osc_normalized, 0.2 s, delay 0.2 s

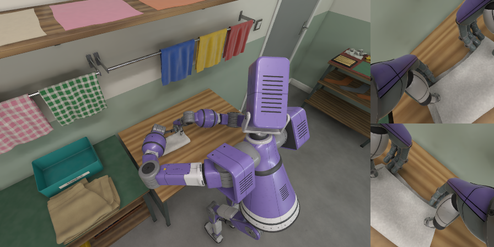R 549 71 58, -12 -1 -99, 99 5 -12, 33, tips 15 23 124, 21 71 125, 4 71 125, -13 71 122. L 567 216 56, -12 2 -99, -97 22 12, 30, tips 15 -25 124, 21 -69 125, 4 -69 125, -12 -70 122. Base. Camera -91 528 1052, 51 -41 -75, -61 -80 2

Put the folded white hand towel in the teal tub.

[0.000, 0.000, 0.000, 0.000, 0.000, 0.000, 0.05, 0.000, 0.000, 0.000, 0.000, 0.000, 0.000, 0.000, 0.000, 0.000, 0.000, 0.000, 0.000, 0.000, 0.000, 0.000, -0.011, -0.007, 0.000, 0.06, 0.000, 0.000, 0.000, 0.000, 0.000, 0.000, 0.000, 0.000, 0.000, 0.000, 0.000, 0.000, 0.000, 0.000, 0.000]
